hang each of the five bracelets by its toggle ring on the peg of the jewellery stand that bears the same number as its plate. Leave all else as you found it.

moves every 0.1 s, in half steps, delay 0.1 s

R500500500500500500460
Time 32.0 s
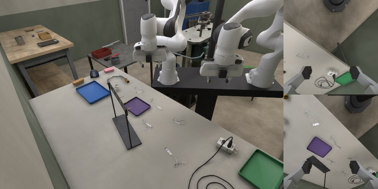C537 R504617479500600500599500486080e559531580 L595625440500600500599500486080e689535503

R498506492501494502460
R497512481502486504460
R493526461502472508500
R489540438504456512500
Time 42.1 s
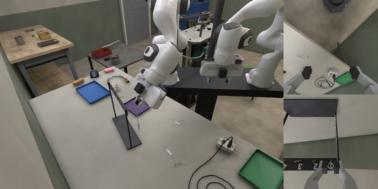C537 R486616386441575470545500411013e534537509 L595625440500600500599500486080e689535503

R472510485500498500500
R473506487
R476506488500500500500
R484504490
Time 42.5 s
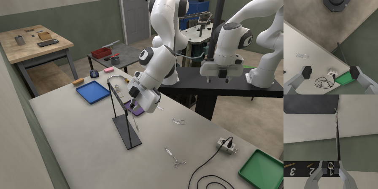C537 R481618383442575470546500411013e532540506 L595625440500600500599500486080e689535503

R488504495
R492502497
R497500499
hold
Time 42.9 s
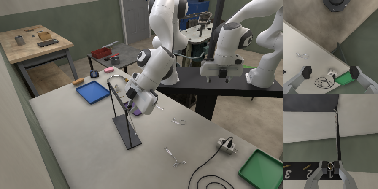C537 R479619383442575470546500411013e532540505 L595625440500600500599500486080e689535503

hold
R500500500500500500515
R500500500
hold
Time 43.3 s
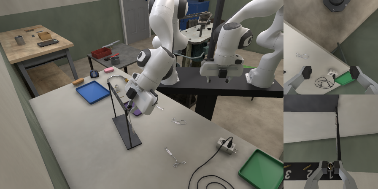C537 R479619383442575470546500411017e532540505 L595625440500600500599500486080e689535503

hold
hold
hold
R505496502 L503500501
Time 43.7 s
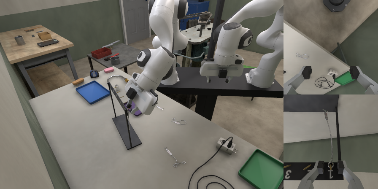C537 R479619383442575470546500411028e532540505 L595625440500600500599500486080e689535503

R513492507 L506498504
R525488510499500498500 L513494507
R535488511500502496495 L519492511
R547498505501504488500 L524494512
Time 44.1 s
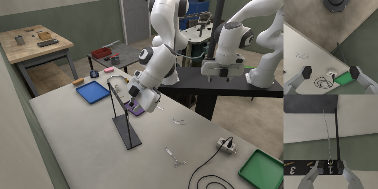C537 R484617385442576470545499411028e533538508 L597624441500600500599500486080e691533505

R554510495498508479500 L527494513
R556534483499516467495 L530490514
R559552470499520458500e487526466 L531488518
R563562461501522454500 L533490517
